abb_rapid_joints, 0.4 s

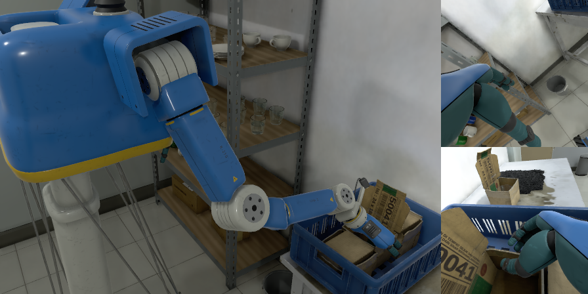R joints 11 27 -10 70 -15 -49 135, 615 -448 31, 71 11 -70, -4 -98 -19, 26, tips 15 26 124, 21 67 125, 4 67 125. L joints -44 12 -29 143 -17 -64 18, 268 148 130, 0 0 -100, -100 0 0, 96, tips 15 12 123, 21 -106 124, 4 -106 125. Torso joints 766. Base. Camera -234 -914 771, 47 75 -46, 84 -53 0
T_ROB_R: MoveAbsJ [10.8,27.2,-10.2,69.8,-14.7,-49.5,135.4], vmax, fine, tool0;
T_ROB_R: g_MoveTo 26.1;
T_ROB_R: Set_thumb [15.0,26.2,124.1];
T_ROB_R: Set_index [21.1,67.2,125.0];
T_ROB_R: Set_middle [4.1,67.3,124.9];
T_ROB_L: MoveAbsJ [-43.7,12.0,-28.5,143.4,-17.1,-63.8,17.5], vmax, fine, tool0;
T_ROB_L: g_MoveTo 96.0;
T_ROB_L: Set_thumb [15.1,12.0,123.1];
T_ROB_L: Set_index [21.2,-105.6,124.2];
T_ROB_L: Set_middle [4.1,-106.2,125.3];
Set_torso [765.8];
Set_base [0.0,0.0,0.0];

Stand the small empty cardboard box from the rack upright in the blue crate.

T_ROB_R: MoveAbsJ [2.3,29.8,-9.1,92.5,-11.4,-63.2,131.8], vmax, fine, tool0;
T_ROB_R: g_MoveTo 45.6;
T_ROB_R: Set_thumb [15.0,16.2,124.1];
T_ROB_R: Set_index [21.1,77.2,125.0];
T_ROB_R: Set_middle [4.1,77.3,124.8];
T_ROB_L: MoveAbsJ [-43.8,12.0,-28.5,143.4,-17.0,-63.8,17.6], vmax, fine, tool0;
